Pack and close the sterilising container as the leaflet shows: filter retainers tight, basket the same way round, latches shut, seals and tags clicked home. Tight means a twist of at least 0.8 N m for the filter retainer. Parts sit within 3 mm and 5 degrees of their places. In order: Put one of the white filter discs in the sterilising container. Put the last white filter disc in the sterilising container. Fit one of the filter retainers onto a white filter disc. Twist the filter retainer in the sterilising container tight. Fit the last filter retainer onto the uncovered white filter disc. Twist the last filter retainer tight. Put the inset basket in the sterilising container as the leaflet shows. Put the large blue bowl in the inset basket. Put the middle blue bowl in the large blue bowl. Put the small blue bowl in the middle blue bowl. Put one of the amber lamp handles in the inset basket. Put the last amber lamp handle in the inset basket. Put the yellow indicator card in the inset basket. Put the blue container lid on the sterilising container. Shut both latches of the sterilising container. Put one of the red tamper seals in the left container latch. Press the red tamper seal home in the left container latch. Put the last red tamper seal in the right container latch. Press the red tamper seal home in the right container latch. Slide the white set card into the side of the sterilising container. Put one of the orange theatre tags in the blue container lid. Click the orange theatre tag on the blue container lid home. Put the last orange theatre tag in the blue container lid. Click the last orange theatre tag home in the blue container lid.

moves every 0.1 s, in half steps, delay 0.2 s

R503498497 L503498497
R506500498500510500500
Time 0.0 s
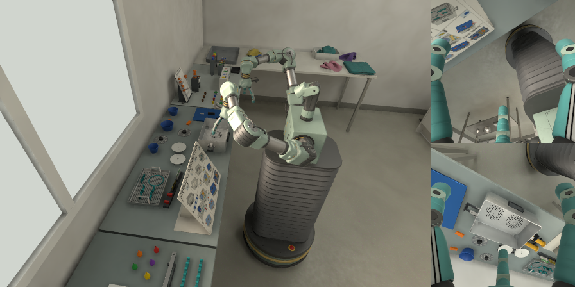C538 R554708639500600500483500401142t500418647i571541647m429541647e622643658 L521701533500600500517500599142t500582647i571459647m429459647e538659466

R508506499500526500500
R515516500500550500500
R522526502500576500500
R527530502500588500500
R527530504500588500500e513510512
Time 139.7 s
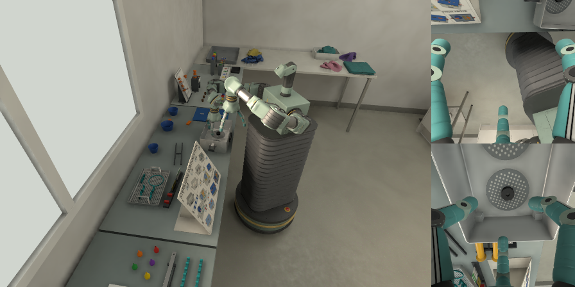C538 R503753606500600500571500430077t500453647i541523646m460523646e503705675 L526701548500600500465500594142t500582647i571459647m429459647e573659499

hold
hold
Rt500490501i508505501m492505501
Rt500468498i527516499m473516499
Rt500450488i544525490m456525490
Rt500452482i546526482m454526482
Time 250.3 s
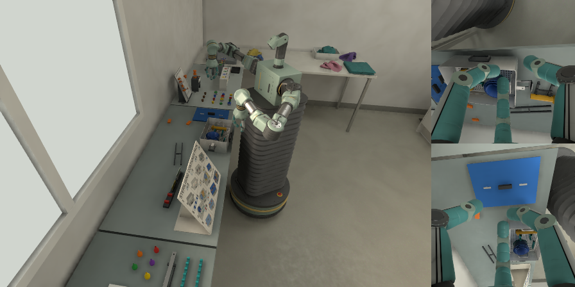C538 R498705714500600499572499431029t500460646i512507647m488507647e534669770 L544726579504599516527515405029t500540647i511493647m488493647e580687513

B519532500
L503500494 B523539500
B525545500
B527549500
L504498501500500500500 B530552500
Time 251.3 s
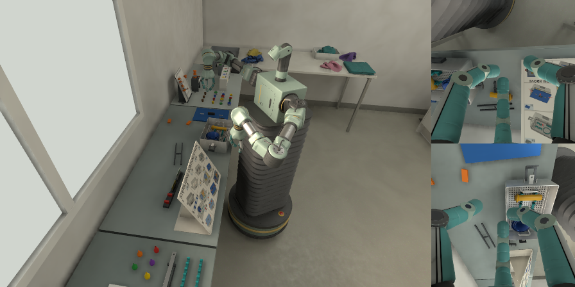C538 R491705660500600499572499431029t500460646i512507647m488507647e527669720 L537727525504599517527515405029t500540647i511493647m488493647e573687463

B534560500
B532557500
B531554499
B529550499
B526546500
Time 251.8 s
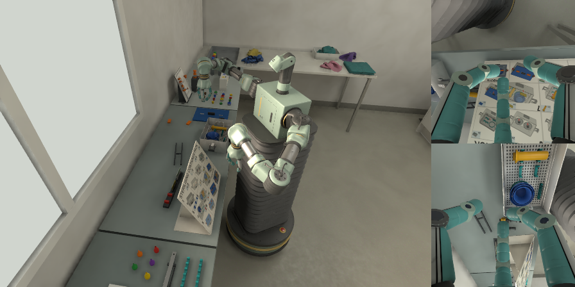C538 R486705623500600500572500431029t500460646i512507647m488507647e522669683 L532727488504598517527515405029t500540647i511493647m488493647e567687425

B523540500
B520534500
B516528500
B512521500
B507514500
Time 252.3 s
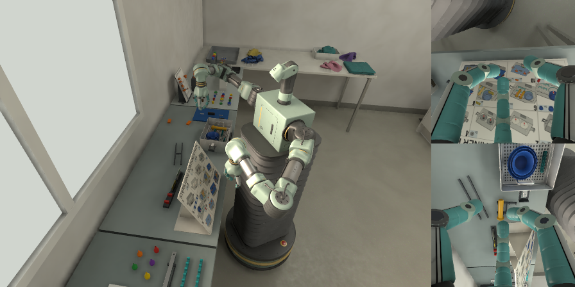C538 R482705597500600500572500431029t500460646i512507647m488507647e518669656 L528727462504598517527515405029t500540647i511493647m488493647e563687398

B503506500
hold
hold
hold
hold
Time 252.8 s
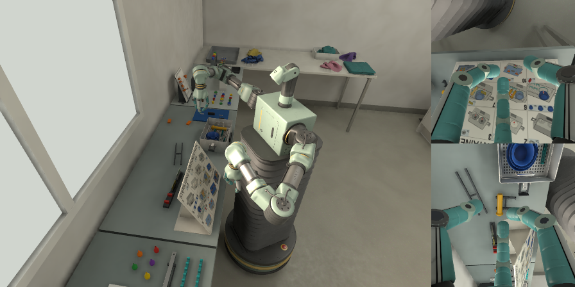C538 R482705592500600499572500431029t500460646i512507647m488507647e518669649 L527727457504598517527515405029t500540647i511493647m488493647e562687391

hold
hold
hold
hold
hold
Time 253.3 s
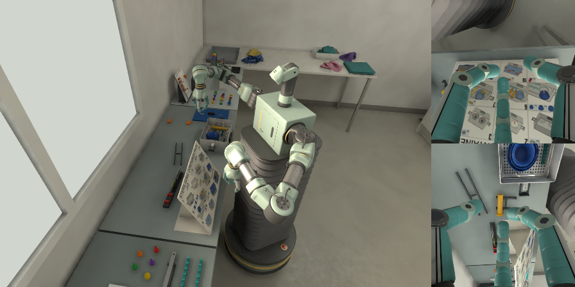C538 R481705592500600499572499431029t500460646i512507647m488507647e517669649 L527727457504598517527515405029t500540647i511493647m488493647e562687391

hold
hold
hold
R501508492500482500500 Lt500492500i517491500m484491500
R498520486500458500500 Lt500495500i519490500m481489500
R494538477500426500500
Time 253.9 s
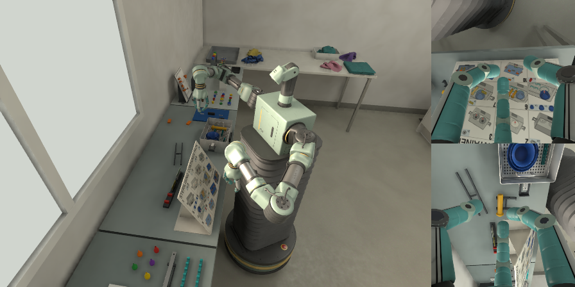C538 R481705592500600499572499431029t500460646i512507647m488507647e517669649 L527727457504599517527515405029t500540647i511493647m488493647e562687391

R489552470500402502500 Lt500500499
R486562465500384502500
R484566461500376502500
R484568461500374500500
R484568461500374502500
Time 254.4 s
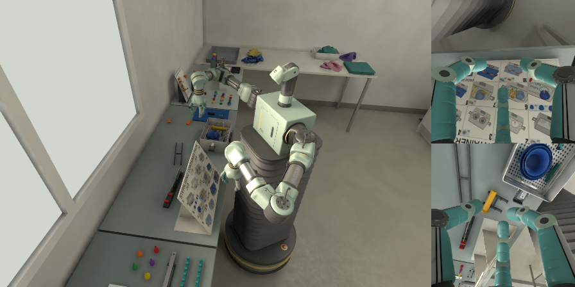C538 R479714588500600499598500479029t500460646i512507647m488507647e514670647 L527727457504599517527515405053t500535646i530483647m470483647e562687391

R484568461500374502500
R486566461500372502500e466506472
R486566461500372502500e463506467
R484566461500372502500e463506467
R484568461500374500500
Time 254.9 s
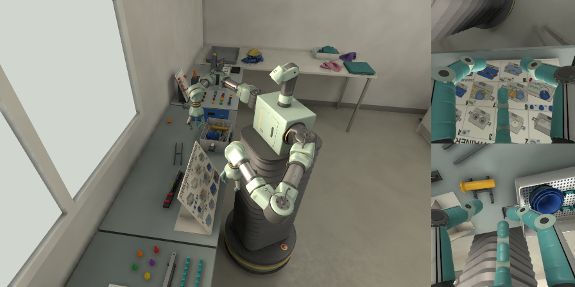C538 R475730579500600500574500568029t500460646i512507647m488507647e507672642 L527727457504599517527515405054t500535646i530483647m470482647e562687391

R484568463500374500500
R484568461500372502500
R484568463500372502500
R486566461500372502500
R486566463500374500500
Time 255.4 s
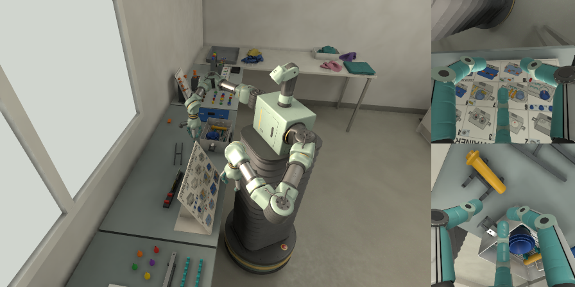C538 R471745571500600500487500599029t500460646i512507647m488507647e499675634 L527727457504599517527515405054t500535646i530483647m470482647e562687391

R486562465500382500500
R487554469500396500500e467508456
R490540476500420500500
R495526483500444502500
R500514490500468502500
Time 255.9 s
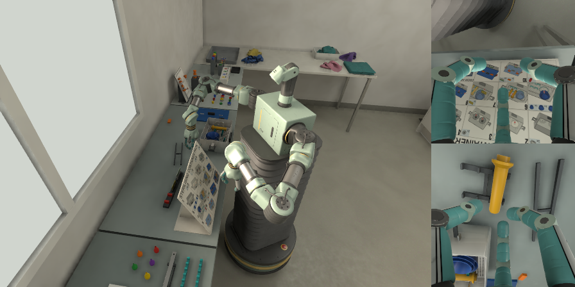C538 R467760563500600500414500550029t500460646i512507647m488507647e492678625 L527727457504599517527515405054t500535646i530483647m470482647e562687391

R501504496
hold
hold
hold
hold
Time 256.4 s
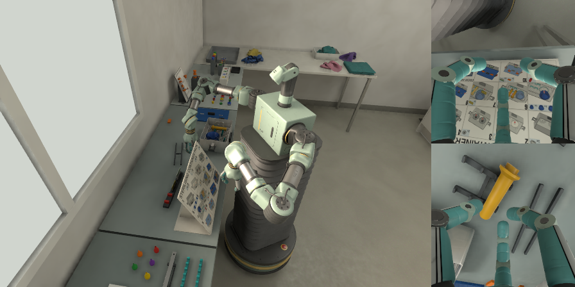C538 R466764561499600500403499526029t500460646i512507647m488507647e490679622 L527727457504599517527515405054t500535646i530483647m470482647e562687391

R502522500
R502548500498502498500
R504566503
R504566501
R504558501
R506546499
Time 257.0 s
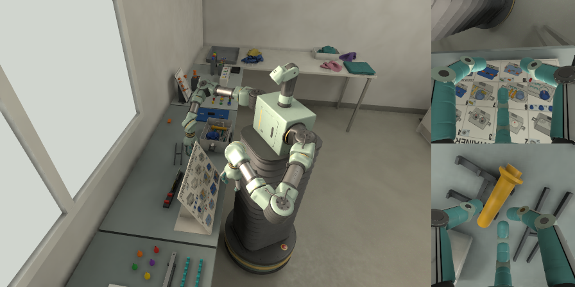C538 R466772561501600500404501527029t500460646i512507647m488507647e489682621 L527727457504598517527515405054t500535646i530483647m470482647e562687391

R506528499
hold
hold
hold
Rt500506501i497498500m503498500
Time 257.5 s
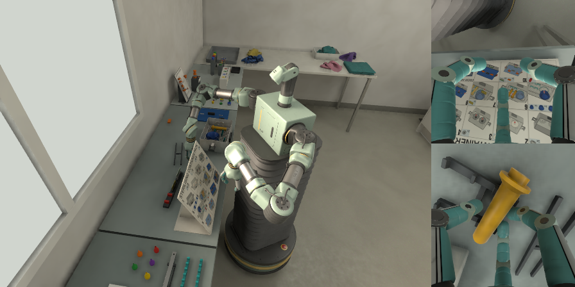C538 R467780561501600500404501527029t500460646i512507647m488507647e489687619 L527727457504598517527515405054t500535646i530483647m470482647e562687391

Rt500504502
Rt500505501i497498500
Rt500506500
Rt500508500
Rt500508499i498499499
Rt500508499i497498499m502498499
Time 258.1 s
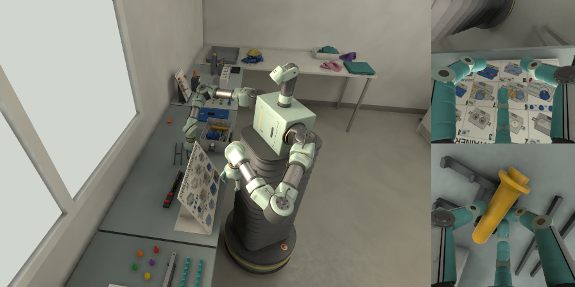C538 R467780561501600500404501527021t500466648i510506647m491506647e489687619 L527727457504598517527515405054t500535646i530483647m470482647e562687391

Rt500510497i497496498m502496498
Rt500512496i497494498m503494497
Rt500512496i497493498m504492497
Rt500512496i497492498
hold
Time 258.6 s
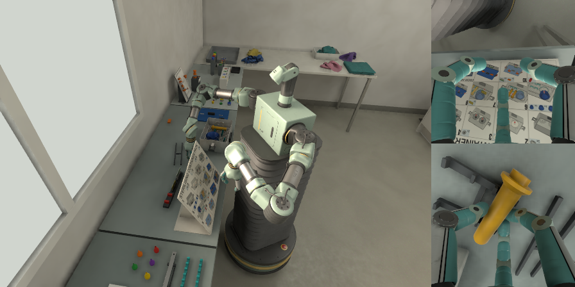C538 R467780561501600500404501527019t500470648i509507647m491507647e489687619 L527727457504598517527515405054t500535646i530483647m470482647e562687391

hold
R502480500
R502462500
R502438500
R502426500
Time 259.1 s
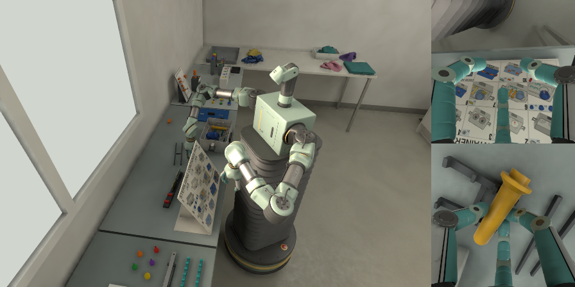C538 R467779561501600500404501527019t500470648i509507648m491507647e489687619 L527727457504598517527515405054t500535646i530483647m470482647e562687391

R502426500
R502438498
R502460498
hold
hold
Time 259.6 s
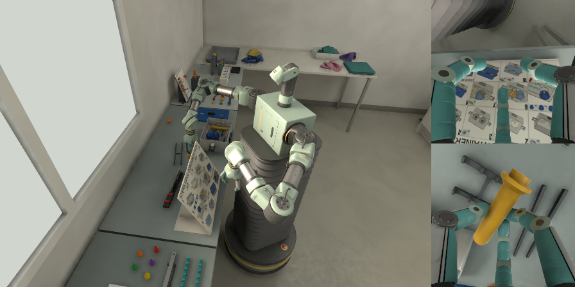C538 R467765561500600499404501527019t500470648i509507648m491507647e490680622 L527727457504599517527515405054t500535646i530483647m470482647e562687391

R502496500
hold
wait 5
R510480514500510500500
R520460528498522500500
R534432548496538501500
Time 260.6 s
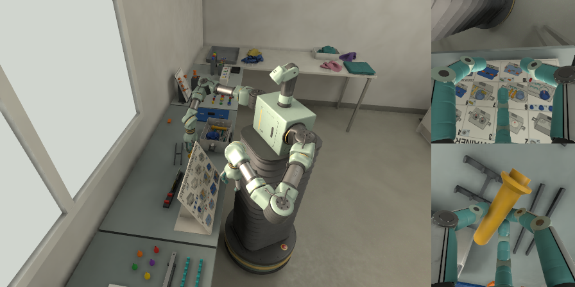C538 R467764561501600500404501527019t500470648i509507648m491507647e490679623 L527727457504598517527515405054t500535646i530483647m470482647e562687391

R546412563494550501500
R554402578494560501500
R558402587494564499500
R565414596492568497500
R572428603492568497500
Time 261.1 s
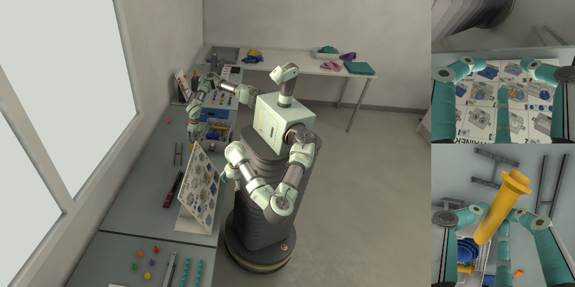C538 R473750571499600496415501553019t500470648i509507648m491507647e502675637 L527727457504598517527515405054t500535646i530483647m470482647e562687391

R577450610492568497500
R580472615493568495500
R582498617493566495500e663534558
R580516617491566494500e667540542
R578536614491566492500e664538527
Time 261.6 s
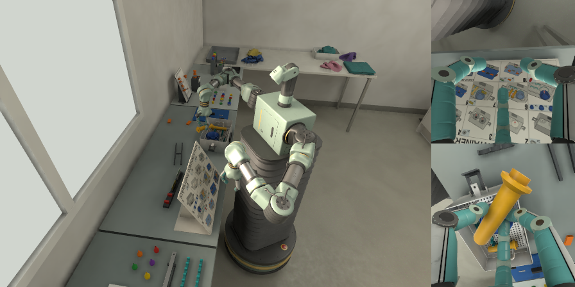C538 R488736594498600491452507588019t500470648i509507648m491507647e532676656 L527727457504598517527515405054t500535646i530483647m469482647e562687391

R575546612491564492500e654536512
R570552601493558493500e636532500
R560552587495552493500e612526495
R546542564497540495500e581524491
R533530544497528495500e552514492
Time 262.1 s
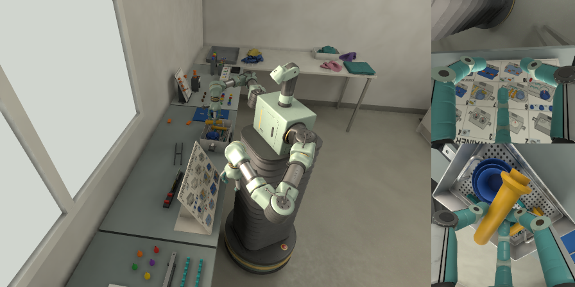C538 R505744619497599485500515599019t500470648i509507648m491507647e568685662 L527727457504598517527515405054t500535646i530483647m470482647e562687391

R518514523498516498500
R511504510
hold
hold
hold
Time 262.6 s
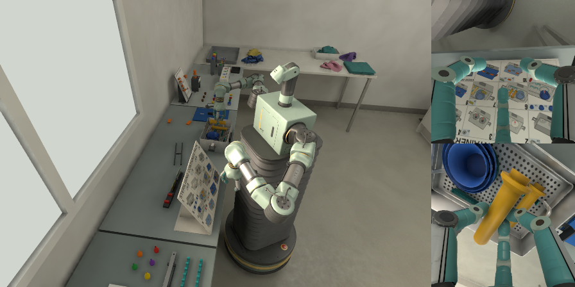C538 R511750629497598483520517596019t500470648i509507648m491507647e580688661 L527727457504599517527515405054t500535646i530483647m470482647e562687391

R504522499502500502500
R505548497501500504500
R505572497501500504500e503534494
R502582498e499540494
R502570498
R502552498
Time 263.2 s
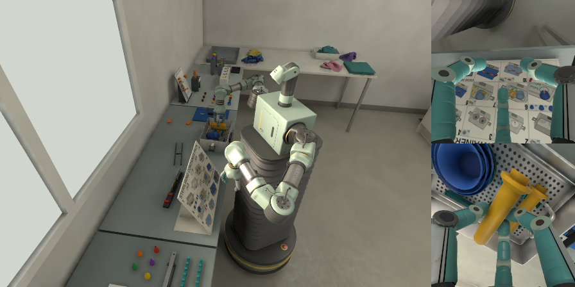C538 R511758629495599484520517596019t500470648i509507648m491507647e580690660 L527727457504599517527515405054t500535646i530483647m470482647e562687391

R502534498500500502500
R504526499
hold
hold
R502498500
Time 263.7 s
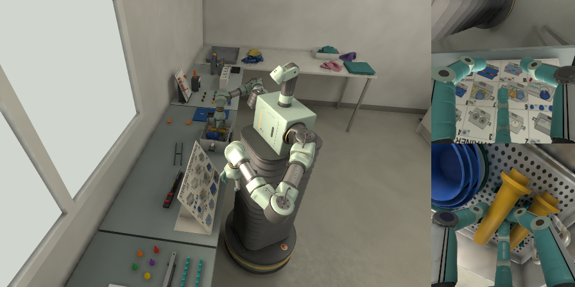C538 R511770628495598484520517596019t500470648i509507648m491507647e580695659 L527727457504599517527515405054t500535646i530483647m470482647e562687391

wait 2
Rt500494500i499500500m498501500
Rt500495499i499500500m497502500
Ri500499500
Rt500495499
Rt500496500i501500500m499500500
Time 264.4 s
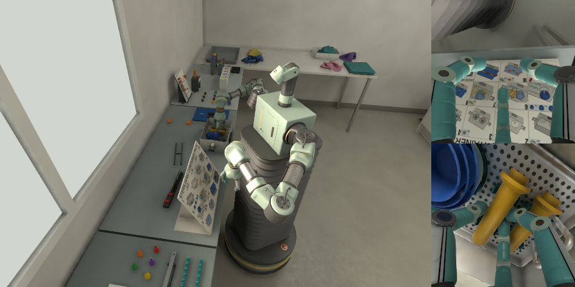C538 R511771629494598484520517596022t500466648i509507648m490507647e580696659 L527727457504599517527515405054t500535646i530483647m470482647e562687391

Rt500498501m501499500
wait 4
R502498500
R502496502
R503484505
R505470505t500501499i501500499m499500500
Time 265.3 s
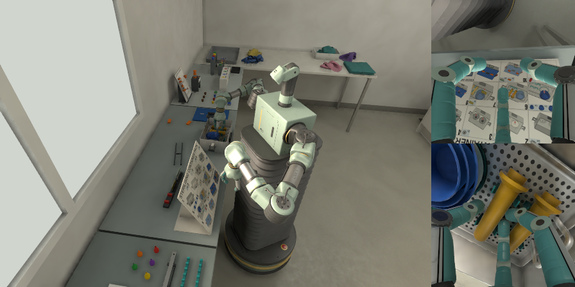C538 R511771629494598484520517596025t500462648i509507648m490507647e580696659 L527727457504599517527515405054t500535646i530483647m470482647e562687391

R505458505i502500500e506488501
R506446503t500502499i503500500
R504428501i502500499
R502412498i501500499e503466507
R502416498e501468506
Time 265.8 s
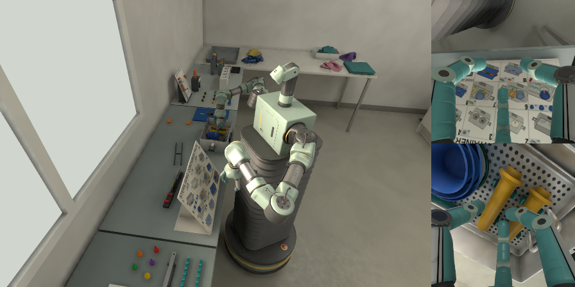C538 R512763630494598484520517596026t500464647i511507648m489507647e582693659 L527727457504599517527515405054t500535646i530483647m470482647e562687391

R502434498e499478504
R502460498
hold
hold
R502498500
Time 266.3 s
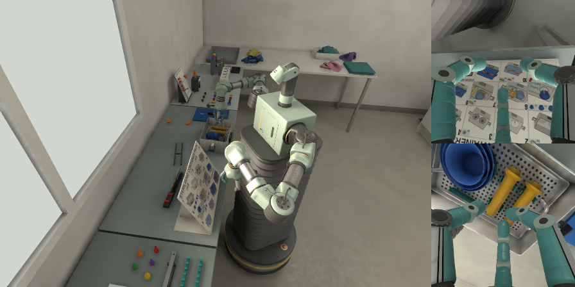C538 R512749630494598484520517596026t500464647i512507647m489507647e583687660 L527727457504599517527515405054t500535646i530483647m469482647e562687391

hold
R502498500502500500500t500505500i496498500m504497499
R504500511506500499500m505496499
R506506523515500496500t500505500i496497500
R509512542526500492500t500505500i495497500m504497500
R511518557536500490500t500505500i495497500m504498500
R510520561538500490500t500505500e472470508
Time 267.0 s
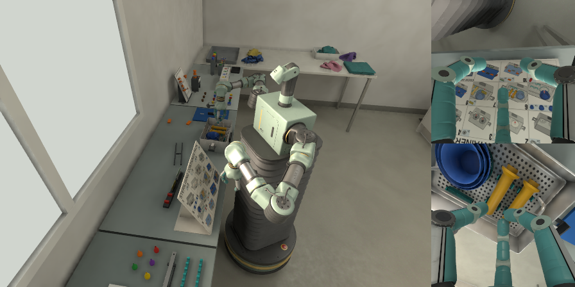C538 R512750632495599487520514597017t500469647i508505647m493504646e582686661 L527727457504599517527515405054t500535646i530483647m470482647e562687391

R510518559536500492500t500506500e475476506
R509512546530500493500t500506500m503499499e477486504
R507508532521500495500t500506500e481490503
R505502517t500506500
Rt500506500
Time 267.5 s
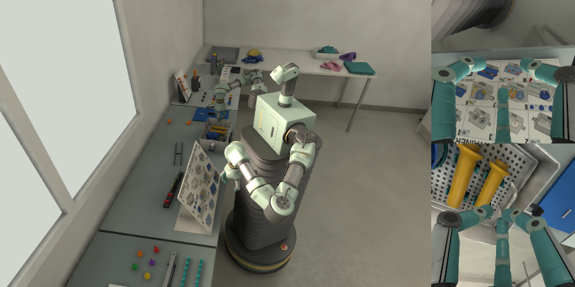C538 R514755645502599512520488597009t500477647i507503648m493503648e577680662 L527727457504599517527515405054t500535646i530483647m469482647e562687391

R504498501502500500500t500506500
Rt500506500
Rt500506500
Rt500506500
Rt500506500
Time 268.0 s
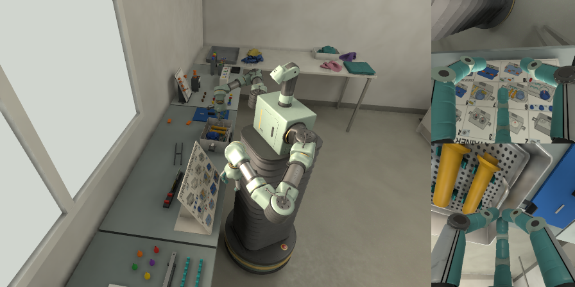C538 R514755647503598517520482596003t500486647i507503648m493502648e576679662 L527727457504599517527515405054t500535646i530483647m469482647e562687391

R502502498t500506500
R502512498t500504498i494497497m506497497
R502522498t500505497i492496496m508496496
R502526498500500498500t500504497i493496496m507496496
R504528499t500505498i493496496m507496496
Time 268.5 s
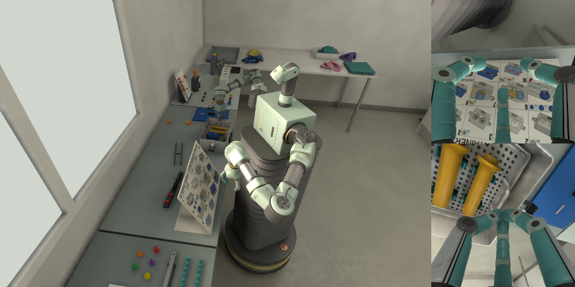C538 R514756647503598517520482596000t500492648i507504648m493504648e576680662 L527727457504599517527515405054t500535646i530483647m469482647e562687391

R502526498
R504520499t500505498
hold
Rt500510494i484489489m516489489
R504506499498500500500t500517489i475484480m525484480
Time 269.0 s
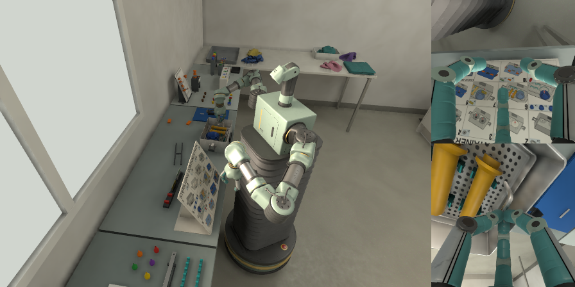C538 R514762647504598518520482596000t500493647i506505648m494505648e574681662 L527727457504599517527515405054t500535646i530483647m469482647e562687391

Rt500520487i471481475m528481476
Ri470480475m529480476
R504504501
hold
R506504503
Rm529481475
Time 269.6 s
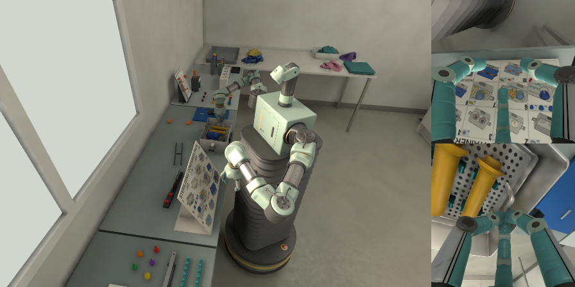C538 R514762647504598517520482596000t500495646i505505648m495505648e574681662 L527727457504598517527515405054t500535646i530483647m469482647e562687391

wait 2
R506488503
R506472503e510498500
R506454503
R504442499i472483475m528483476
R505446497
R503454496
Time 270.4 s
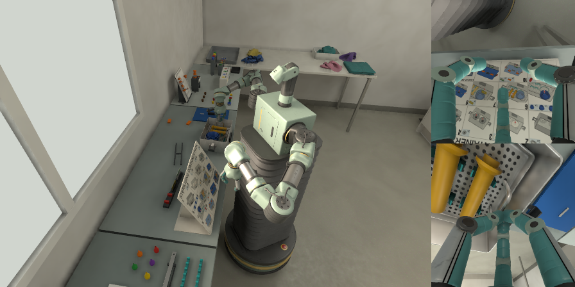C538 R515759648504599517520483596000t500494646i505503648m495503648e576680662 L527727458504599517527515405054t500535646i530483647m469482647e562687391

R502470498i472484476
R500484500
hold
Rt500517489i475485479m525485479
Rt500511493i483489487m517489487
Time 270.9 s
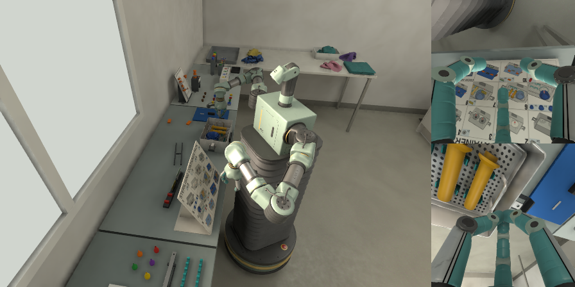C538 R515750647504598517520483596000t500494646i505503648m495503648e577677662 L527727457504598517527515405054t500535646i530483647m469482647e562687391

R503498496500504500500t500504497i492494494m508494494
R500498488499518504500t500501498i496496496m504496496
R498498475497538508500e492526499
R493496454496568512500e486542500
R490496439493594515500t500503499e482552499
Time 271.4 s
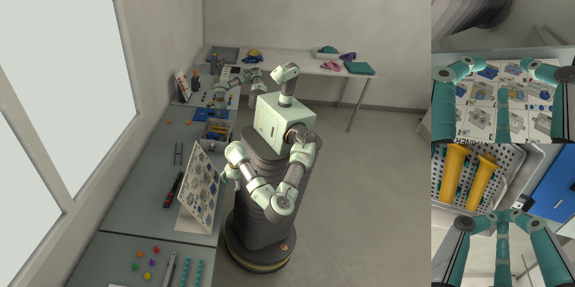C538 R515750646504599516526483595000t500492646i506503648m494503647e576677662 L527727457504599517527515405054t500535646i530483647m469482647e562687391

R488498427491610517500i495497497e472560495
R485496422491618517500m504497497e468562495
R485496420489622514500e463564492
R485496422488624510500e459564489
R487498421488624508500m505497497e456566486
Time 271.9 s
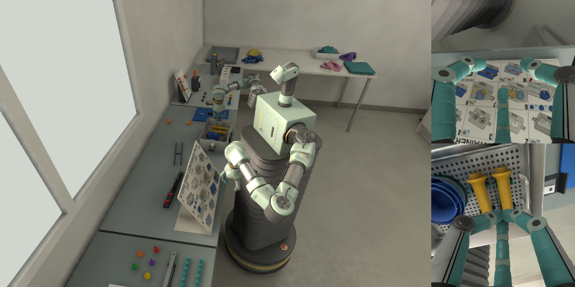C538 R511750632502600509584494553000t500491646i506503647m493503647e573688661 L527727457504599517527515405054t500535646i530483647m469482647e562687391

R487498423487624506500e454564482
R487498421487624504500e453566480
R487500423486624502500e453566476
R487502423486622498500e450572471
R486506425487620496500e450568469
